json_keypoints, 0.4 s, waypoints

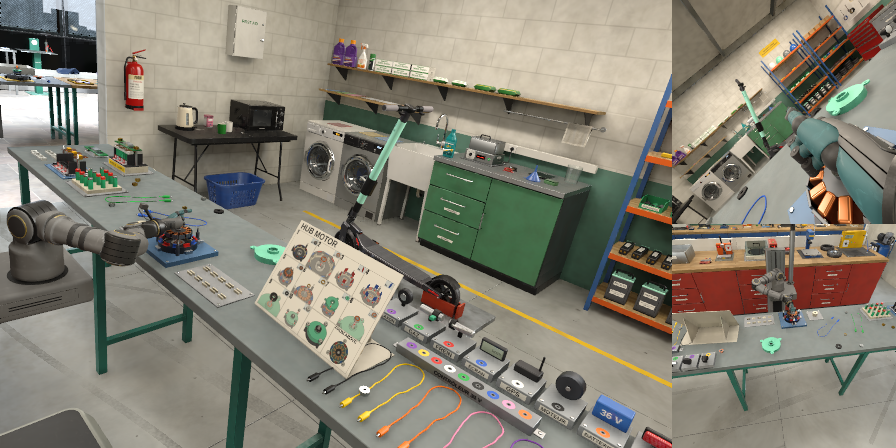R 559 118 121, 64 77 0, 77 -64 -1, 0, tips 46 84 65, 19 39 48, 4 38 45. Base. Camera -276 -1400 773, 70 62 -34, 69 -70 15
{"arm": {"points": [482.3, 26.3, 121.6, 551.6, 124.8, 121.5, 567.0, 112.0, 121.2], "thumb": [45.7, 83.7, 65.3], "index": [18.8, 39.0, 48.3], "middle": [4.5, 37.9, 45.0]}, "base": [0.0, 0.0, 0.000]}

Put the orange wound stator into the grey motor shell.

{"arm": {"points": [482.0, 26.2, 111.9, 551.6, 124.5, 110.6, 566.9, 111.6, 110.3], "thumb": [46.1, 83.7, 65.4], "index": [19.1, 41.9, 46.8], "middle": [4.6, 41.3, 43.3]}}
